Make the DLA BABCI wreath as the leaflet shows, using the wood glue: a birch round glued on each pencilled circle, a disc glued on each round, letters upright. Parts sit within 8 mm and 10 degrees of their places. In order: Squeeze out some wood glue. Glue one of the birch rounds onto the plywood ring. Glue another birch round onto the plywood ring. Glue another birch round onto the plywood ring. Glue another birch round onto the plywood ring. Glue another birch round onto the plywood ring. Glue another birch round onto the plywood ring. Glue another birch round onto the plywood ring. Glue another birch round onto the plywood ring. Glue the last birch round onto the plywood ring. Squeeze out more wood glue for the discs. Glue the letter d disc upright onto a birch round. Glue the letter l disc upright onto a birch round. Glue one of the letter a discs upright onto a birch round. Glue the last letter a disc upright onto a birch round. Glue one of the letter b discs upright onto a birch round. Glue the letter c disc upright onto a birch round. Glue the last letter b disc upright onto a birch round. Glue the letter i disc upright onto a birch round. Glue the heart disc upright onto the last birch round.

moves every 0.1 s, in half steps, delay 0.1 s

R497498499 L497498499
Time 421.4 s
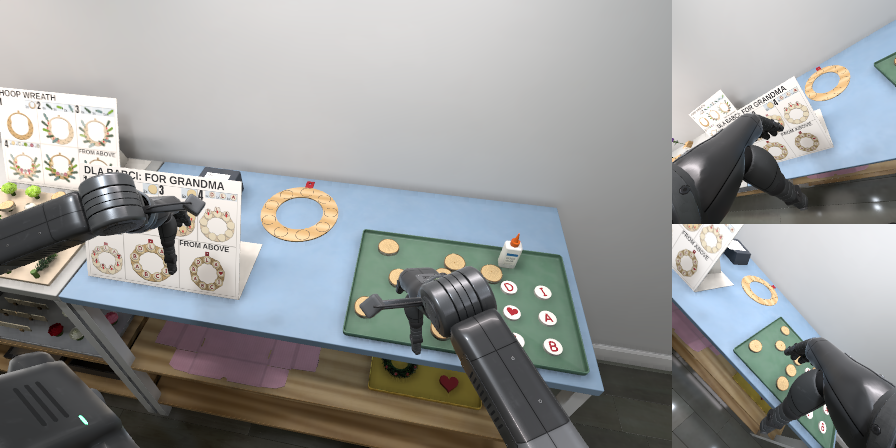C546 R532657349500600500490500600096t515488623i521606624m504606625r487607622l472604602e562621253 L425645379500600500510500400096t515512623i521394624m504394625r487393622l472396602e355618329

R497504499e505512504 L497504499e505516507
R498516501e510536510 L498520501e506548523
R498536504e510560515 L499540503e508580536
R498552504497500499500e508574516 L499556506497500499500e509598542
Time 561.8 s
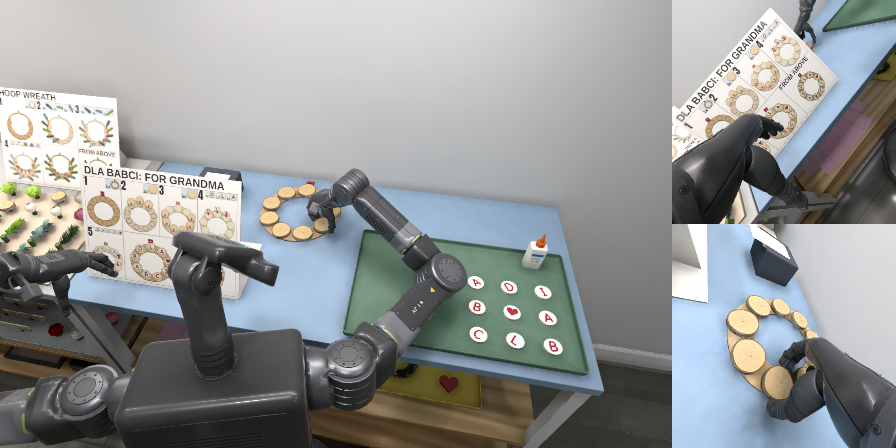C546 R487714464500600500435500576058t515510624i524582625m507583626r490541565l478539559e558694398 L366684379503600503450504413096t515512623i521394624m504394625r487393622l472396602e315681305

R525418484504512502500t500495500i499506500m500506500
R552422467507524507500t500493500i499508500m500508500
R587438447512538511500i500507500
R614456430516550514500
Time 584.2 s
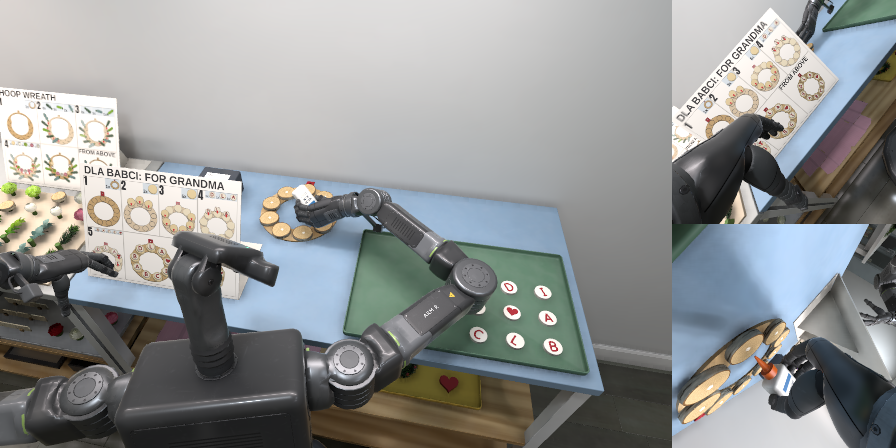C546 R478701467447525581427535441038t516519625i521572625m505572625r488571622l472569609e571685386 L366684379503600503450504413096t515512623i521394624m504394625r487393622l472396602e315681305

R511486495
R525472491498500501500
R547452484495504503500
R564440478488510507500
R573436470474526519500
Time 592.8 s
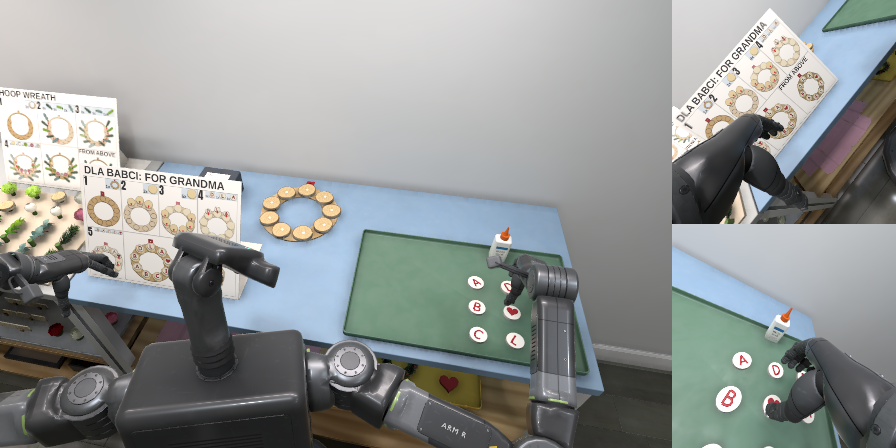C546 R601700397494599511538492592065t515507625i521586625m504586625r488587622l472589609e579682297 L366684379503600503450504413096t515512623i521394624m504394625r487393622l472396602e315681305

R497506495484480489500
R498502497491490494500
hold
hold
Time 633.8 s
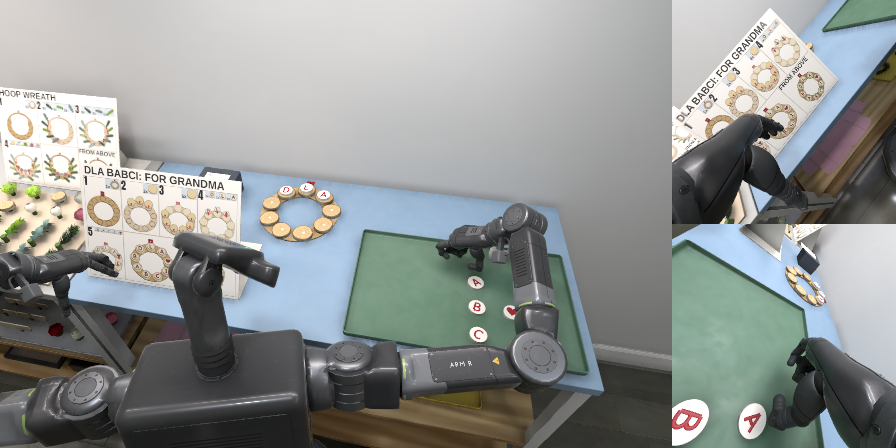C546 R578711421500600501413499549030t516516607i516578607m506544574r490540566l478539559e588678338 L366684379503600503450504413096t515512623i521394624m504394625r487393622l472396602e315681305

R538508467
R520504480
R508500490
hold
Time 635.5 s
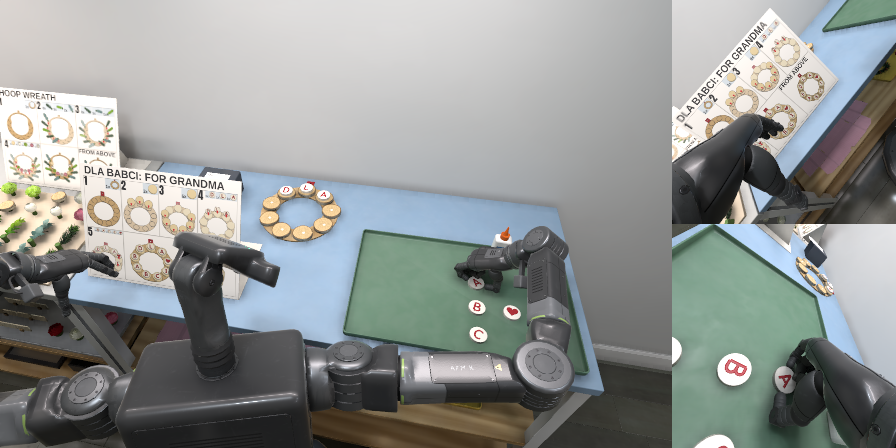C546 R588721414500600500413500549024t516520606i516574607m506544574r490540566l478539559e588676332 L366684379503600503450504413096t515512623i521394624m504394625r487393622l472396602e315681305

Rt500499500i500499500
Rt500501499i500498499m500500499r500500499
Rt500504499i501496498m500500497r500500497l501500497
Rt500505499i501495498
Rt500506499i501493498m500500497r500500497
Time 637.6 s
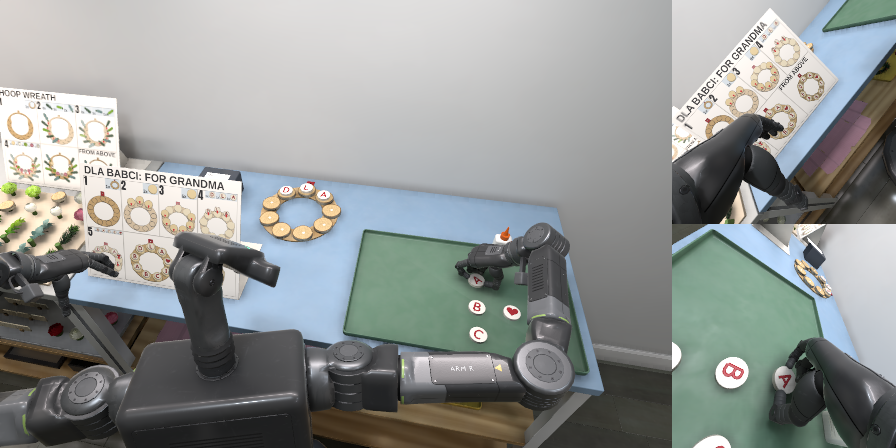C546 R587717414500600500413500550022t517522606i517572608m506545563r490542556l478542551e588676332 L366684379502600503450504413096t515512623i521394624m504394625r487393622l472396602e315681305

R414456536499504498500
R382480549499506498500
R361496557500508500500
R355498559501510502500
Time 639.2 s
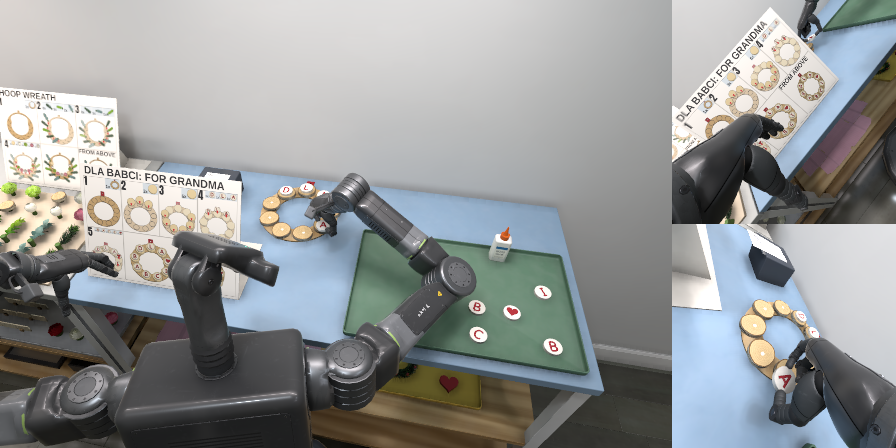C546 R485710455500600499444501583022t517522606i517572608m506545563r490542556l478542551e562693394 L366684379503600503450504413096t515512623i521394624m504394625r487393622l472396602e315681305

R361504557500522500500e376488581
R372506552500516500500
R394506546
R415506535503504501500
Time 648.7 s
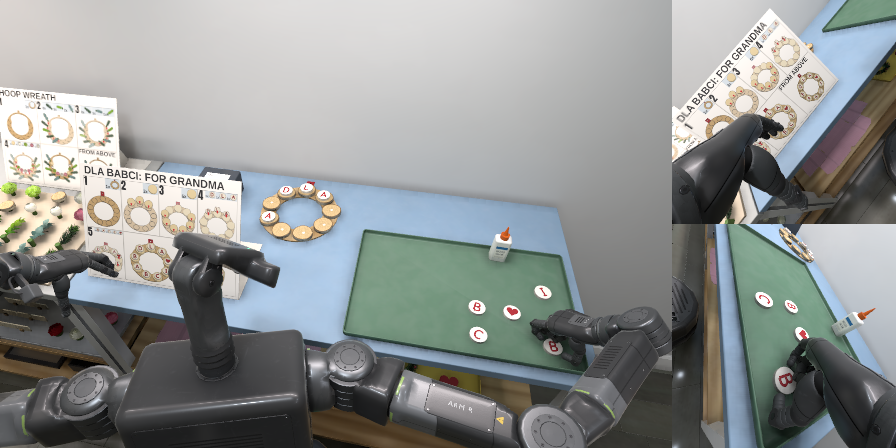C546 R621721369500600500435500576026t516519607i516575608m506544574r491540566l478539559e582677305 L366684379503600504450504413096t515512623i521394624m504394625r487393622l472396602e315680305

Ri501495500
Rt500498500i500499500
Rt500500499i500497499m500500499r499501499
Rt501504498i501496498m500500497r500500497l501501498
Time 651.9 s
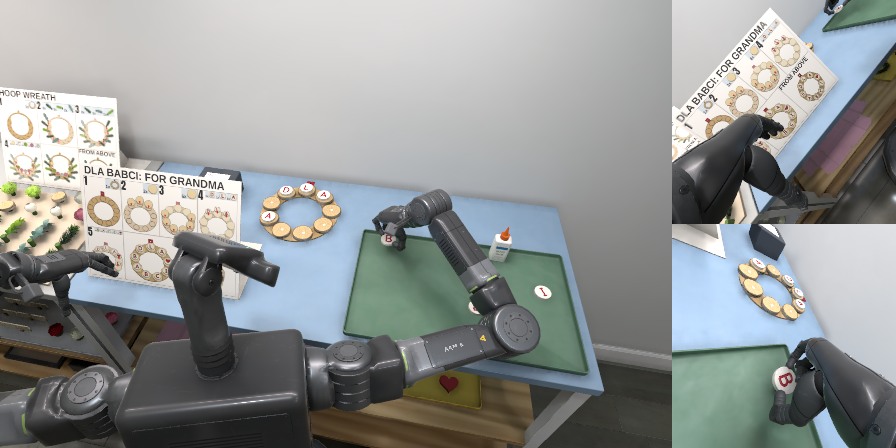C546 R530710443500600500439500579022t516521607i517571607m506545563r490542556l478542551e583688363 L366684379502600503450504413096t515512623i521394624m504394625r487393622l472396602e315680305

R360496570501502502500
R360498567
R361498564502502499500
R359498565502502499500
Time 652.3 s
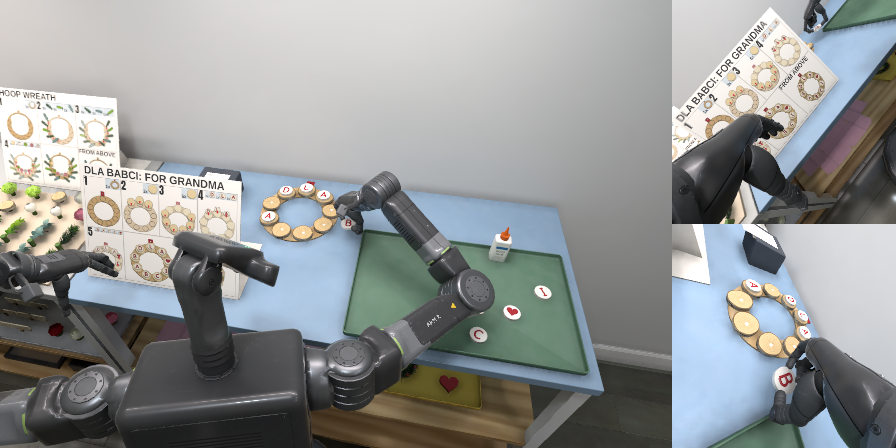C546 R502710457500600499440500580022t516521607i517571607m506545563r490542556l478542551e568693388 L366684379503600503450504413096t515512623i521394624m504394625r487393622l472396602e315681305

R362498566
R361500569501502502500e382488579
R367502570503502501500
R376502569
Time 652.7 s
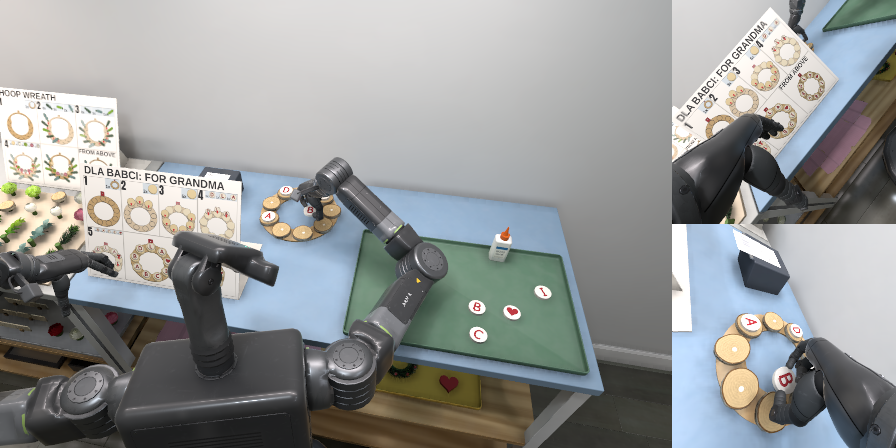C546 R475710470500600499441501581022t516521607i517571607m506545563r490542556l478542551e546693407 L366684379503600503450504413096t515512623i521394624m504394625r487393622l472396602e315681305

R394506565
R411506558
R436506545
R458504531
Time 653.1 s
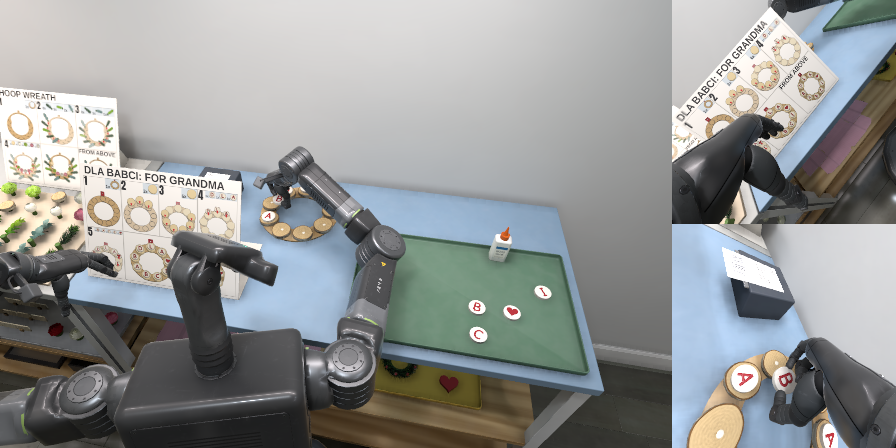C546 R452711482500600499442501581022t516521607i517571607m506545563r490542556l478542551e523690416 L366685379503600503450504413096t515512623i521394624m504394625r487393622l472396602e315681305

R480502520
hold
hold
R503498498
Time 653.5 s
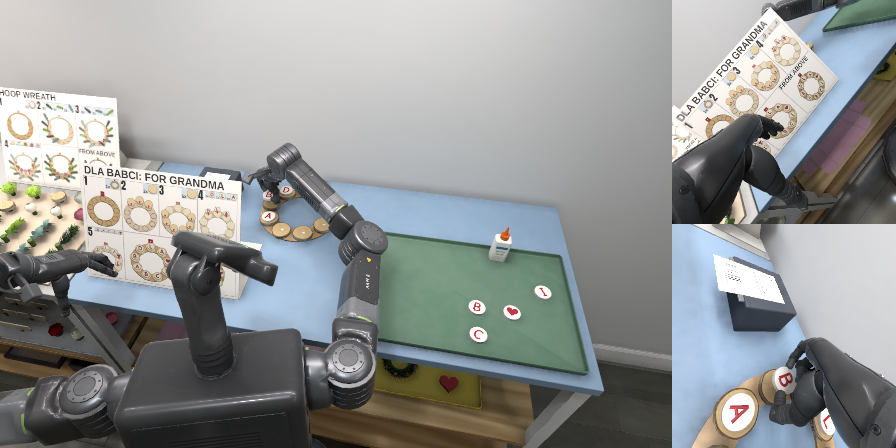C546 R446711487500600500442500581022t516521607i517571607m506545563r490542556l478542551e514688417 L366684379503600503450504413096t515512623i521394624m504394625r487393622l472396602e315681305

hold
hold
hold
R505498497
R507498496
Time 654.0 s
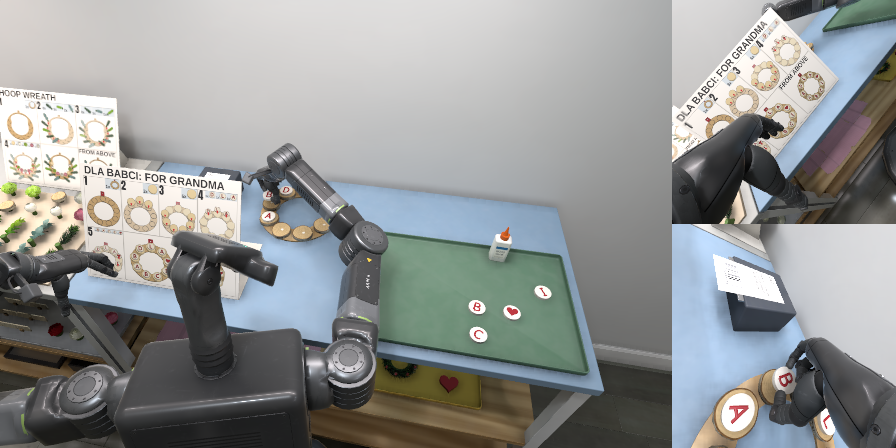C546 R446711487500600500442500581022t516521607i517571607m506545563r490542556l478542551e515688417 L366684379503600503450504413096t515512623i521394624m504394625r487393622l472396602e315681305

hold
hold
hold
R501504497500502500500
R501512497
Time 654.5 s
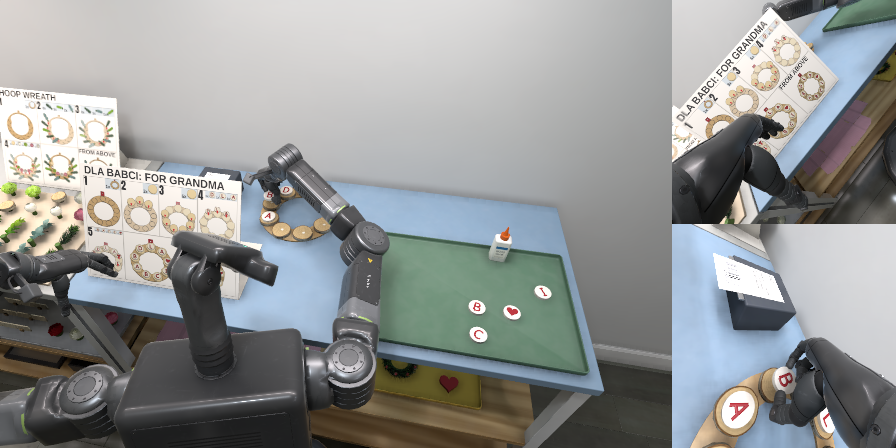C546 R446711487500600500442500581022t516521607i517571607m506545563r490542556l478542551e515689417 L366684379503600503450504413096t515512623i521394624m504394625r487393622l472396602e315681305

R501522497
R503524498
R503520498
R502516499t501505498i500495499r500501500
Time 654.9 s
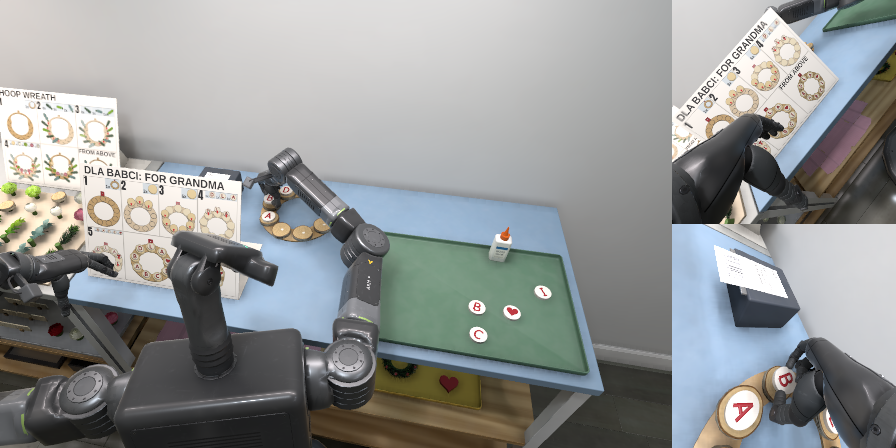C546 R446715486500600500442500582022t516521607i517571607m506545563r490542556l478542551e516691417 L366684379503600503450504413096t515512623i521394624m504394625r487393622l472396602e315681305

Rt500502500i500498500
Rt500499500i500501500r500499500
R502498499t499498500r500499500
Rt499498500i500502500
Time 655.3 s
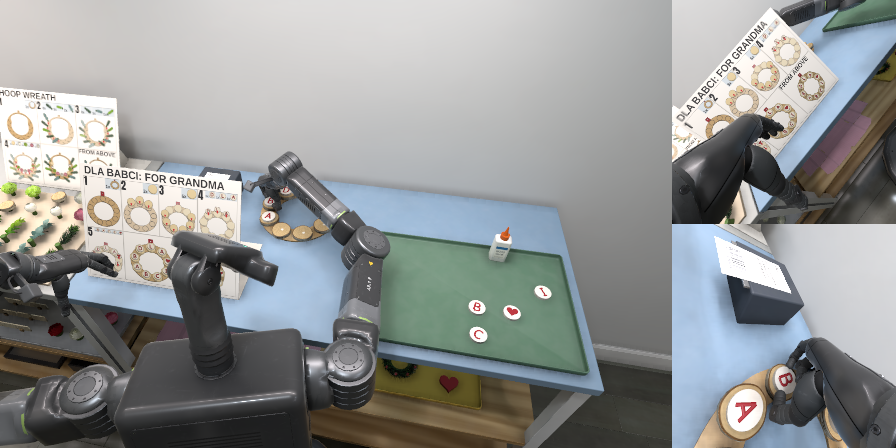C546 R446718487500600500442500582024t516520607i517573608m506545563r490542556l478542551e516692416 L366684379503600503450504413096t515512623i521394624m504394625r487393622l472396602e315681305

Rt498497500i500502499
Rt499496501i500504500
Rt500497500m500500501r500500501l500500501
Rt500499500m500499503r500499502
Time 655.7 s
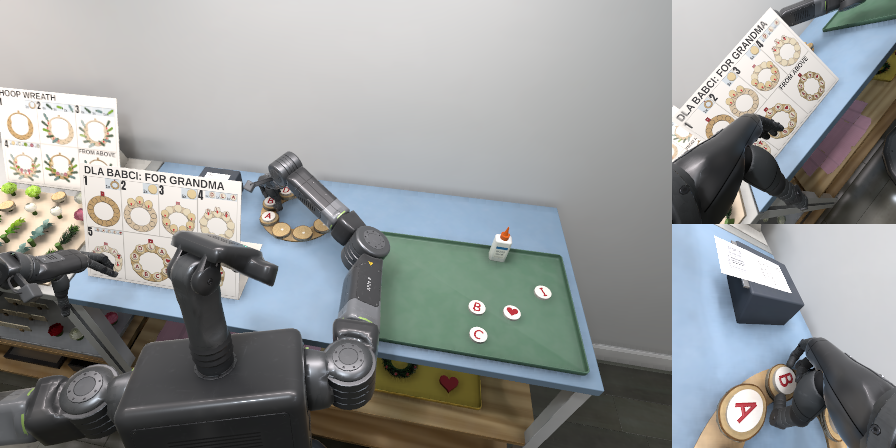C546 R446718487500600500442500582029t515517607i517576607m506545563r490542556l478542551e516692417 L366684379503600503450504413096t515512623i521394624m504394625r487393622l472396602e315681305

Rt500499500
Rt501499500r500500501l500499501
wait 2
R502484496l501500501
R507468493t501499500i500501500m500500502r500500502
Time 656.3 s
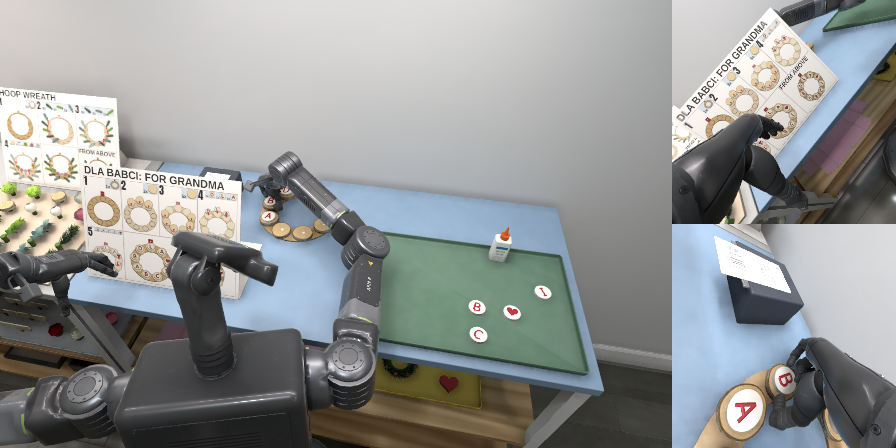C546 R446718487500600500442500582030t516516607i517577608m506544566r490541558l478541552e516692417 L366684379503600503450504413096t515512623i521394624m504394625r487393622l472396602e315681305

R527454478i499501500m500500505l501498503e529478498
R552454458500498500500m500500506l501498503
R582468432500494500500t499500500m500500505r500500502l501498503
R602482414500492500500m500500504l500500502
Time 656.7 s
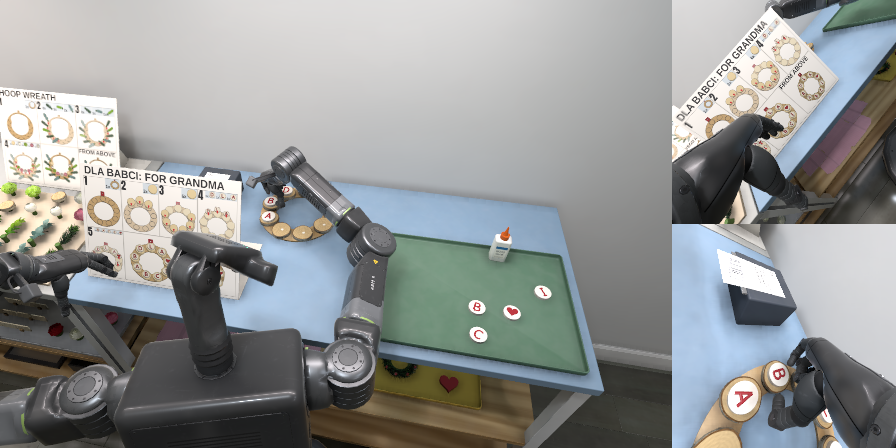C546 R450711483500600500442500582031t516515607i516578608m506544570r490541560l479539555e522689416 L366685379503600503450504413096t515512623i521394624m504394625r487393622l472396602e315681305

R614496404498492501500r500500502l500500502
R614500404498492501500r500500502l500500502
R616500403497492499500r500500502
R616500403497492499500r500500502l500500502e615504416
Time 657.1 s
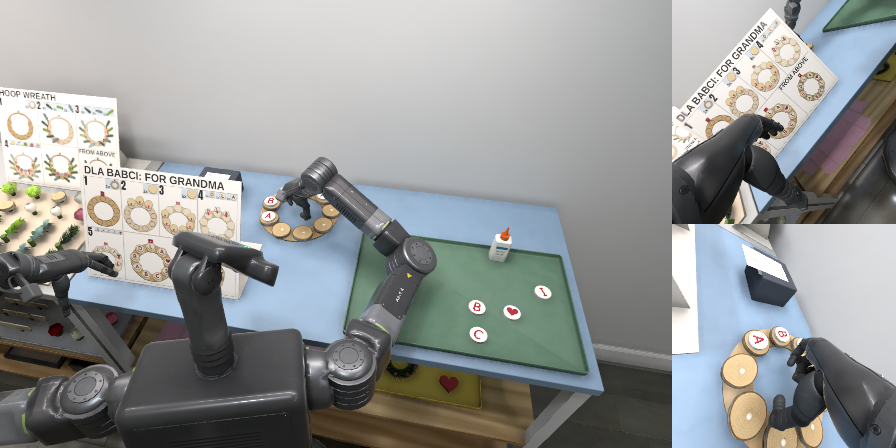C546 R471709466500600501438499579031t516516607i516578608m506544574r490541563l479539558e546693407 L366684379503600503450504413096t515512623i521394624m504394625r487393622l472396602e315681305

R616498403497492499500r500500502e612496403
R616498403498492501500l500501501
R615498401498492501500r500499501
R615498401497492499500r500499501
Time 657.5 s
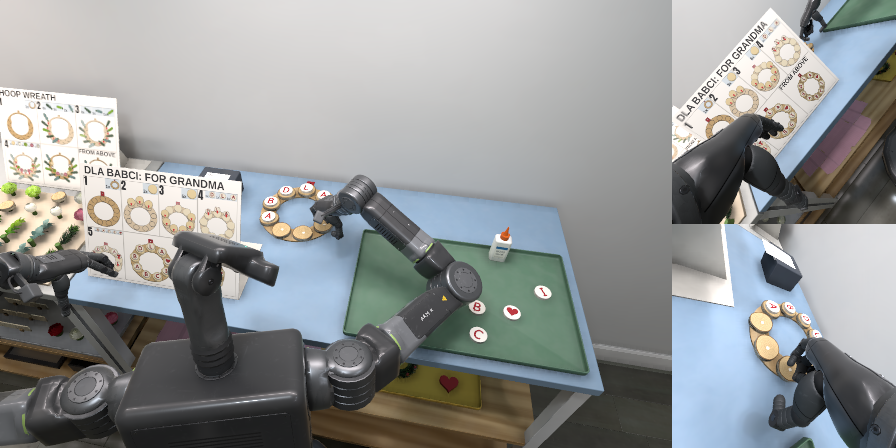C546 R493709448500600501434499575031t515516607i516578608m506544574r490541565l478539560e568694389 L366684379503600503450504413096t515512623i521394624m504394625r487393622l472396602e315681305

R615498401499492498500
R614498404499492498500
R616498403498492501500
R614498404498492501500
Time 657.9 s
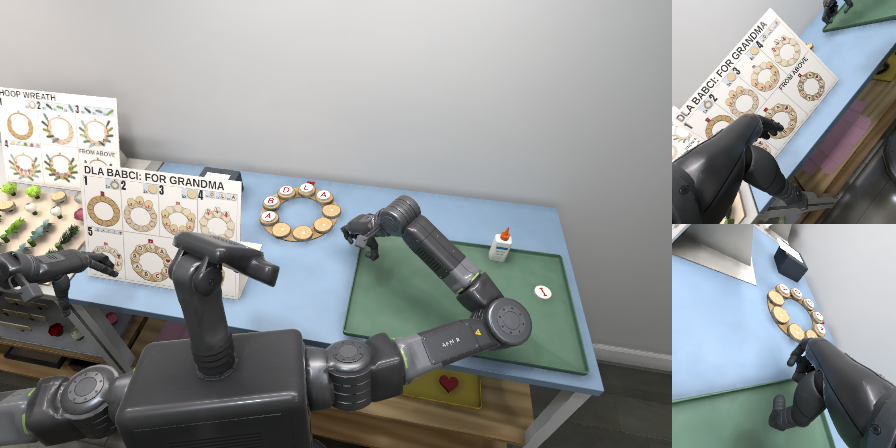C546 R519709428501600501430500572031t515516607i516578608m506544574r490540566l478539560e586684352 L366684379503600503450504413096t515512623i521394624m504394625r487393622l472396602e315681305

R616498403498492501500e505428324
R615498401500492500500
R614498404500492500500
R614500404499492498500
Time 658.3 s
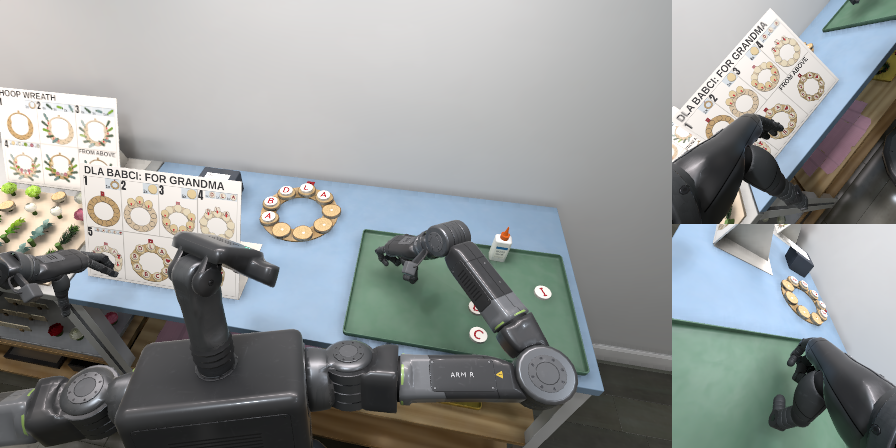C546 R538709411500600501427500568031t515516607i516578608m506544574r490540566l478539560e587674326 L366684379503600503450504413096t515512623i521394624m504394625r487393622l472396602e315680305

R614500404497492499500
R614504404498494501500
R609508410498496501500
R600512418
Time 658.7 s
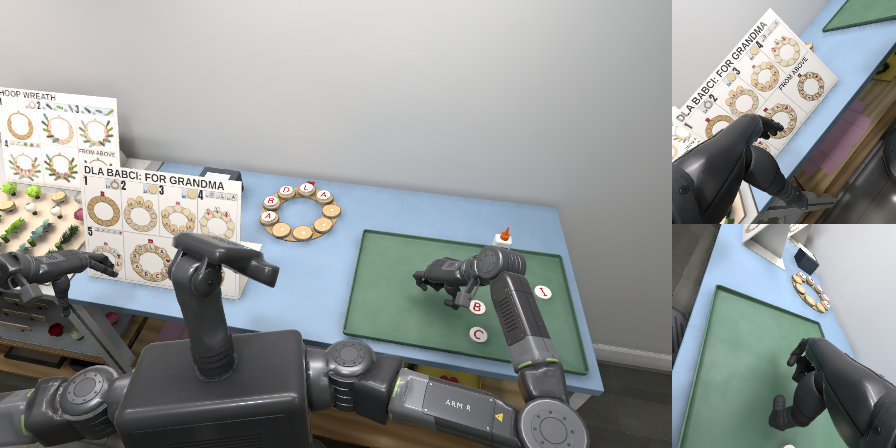C546 R563710391499600501424499565031t515516607i516578608m506544574r490540566l478539560e579672300 L366684379503600503450504413096t515512623i521394624m504394625r487393622l472396602e315680305

R584514430
R567514446
R549510462
R532506475
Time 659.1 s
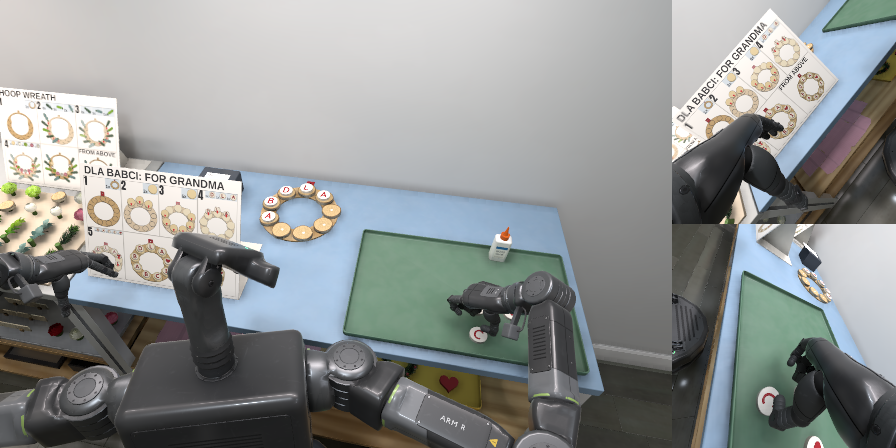C546 R577712379499600501423499564031t515516607i516578608m506544574r490540566l478539560e576673294 L366684379503600504450504413096t515512623i521394624m504394625r487393622l472396602e315680305

R516502488
hold
hold
hold
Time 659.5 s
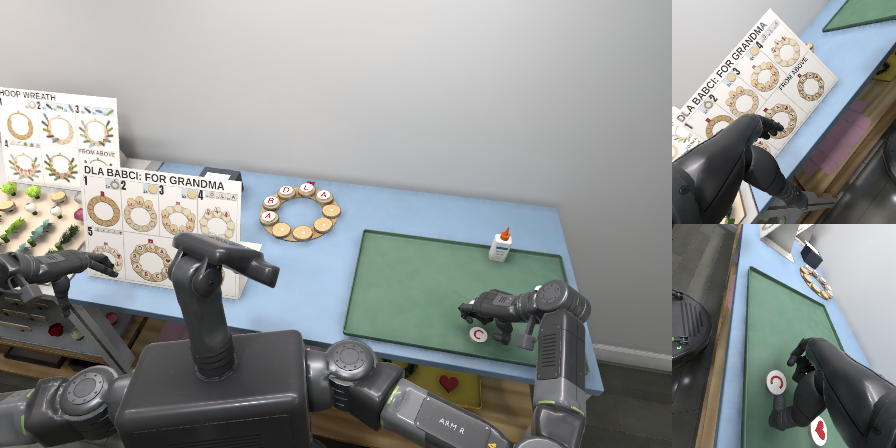C546 R582713376500600500423500564031t515516607i516578608m506544574r490540566l478539560e575674293 L366684379503600504450504413096t515512623i521394624m504394625r487393622l472396602e315680305

hold
hold
R498498504
R496500505
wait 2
R500498500
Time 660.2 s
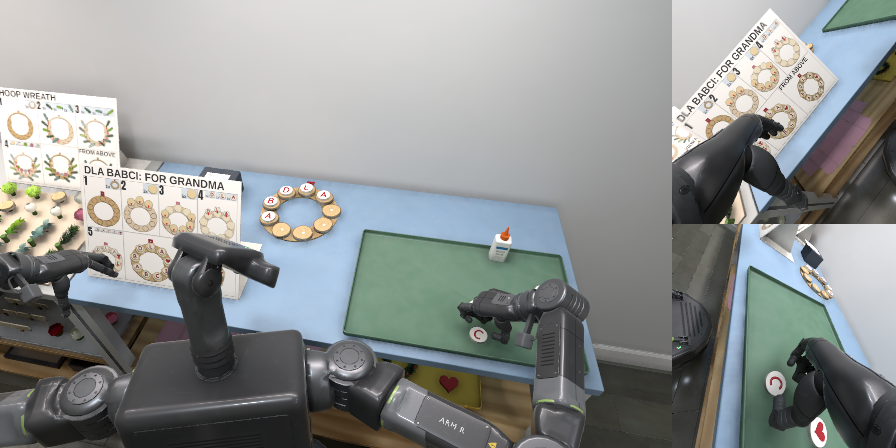C546 R581713376500600500423500564031t515516607i516578608m506544574r490540566l478539560e575673293 L366684379503600504450504413096t515512623i521394624m504394625r487393622l472396602e315680305

hold
R500502500
R498514501
R498526501
R498530501
R498528501
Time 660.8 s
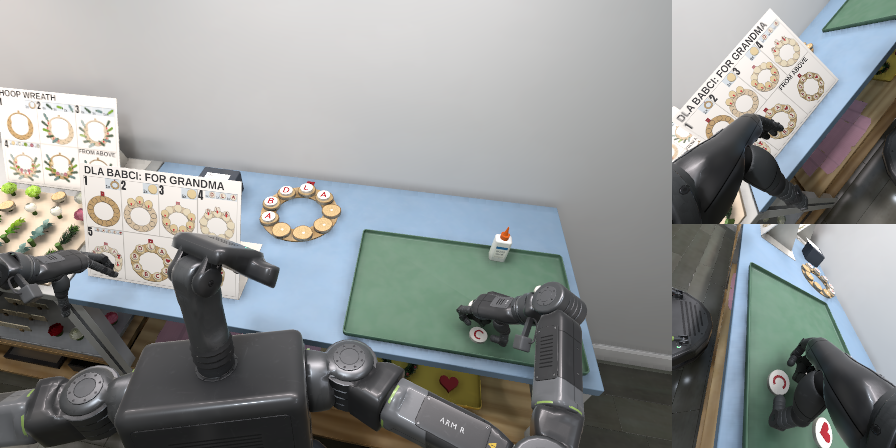C546 R581717376500600500423500564031t515516607i516578608m506544574r490540566l478539560e575674293 L366684379503600504450504413096t515512623i521394624m504394625r487393622l472396602e315680305

R498522501
R498514501t501504499i501496500
Rt501505499i501495500
Ri501495500
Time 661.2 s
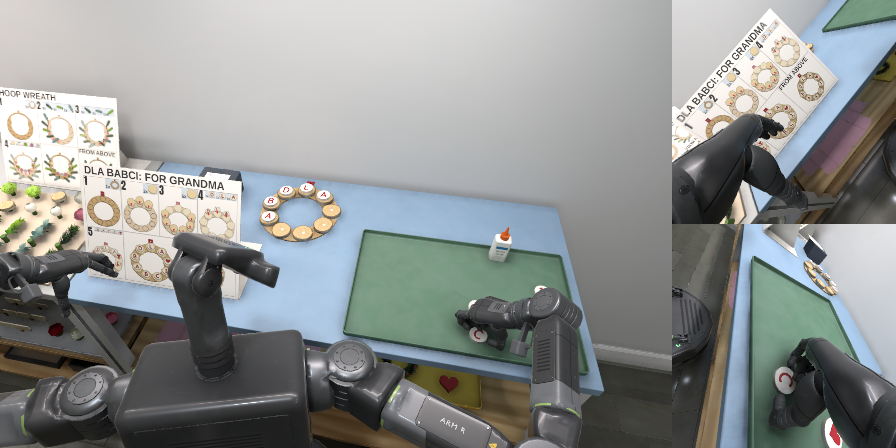C546 R581721376500600500423500564028t516518607i516576608m506544574r490540566l478539560e575675292 L366684379503600504450504413096t515512623i521394624m504394625r487393622l472396602e315680305

Rt500504500i500495500
Ri500495500
Rt500499500i500499499
Rt500502499i500497498m500500498r500500498l501500498
Rt501505499i501495498m500500497r500500497
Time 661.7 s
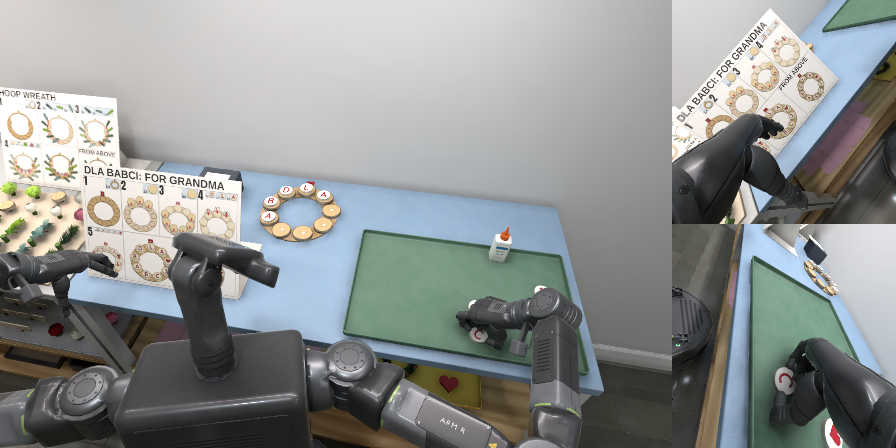C546 R581721376500600500423500564023t516520607i517571608m506544574r490540566l478539560e575675292 L366684379503600504450504413096t515512623i521394624m504394625r487393622l472396602e315680305

Rm500500497l501500497
Rt501506499i501493499m500500497r500500497
Rt500507498m500500497r500500497l500500498
Rm500500497r500500497l500500498
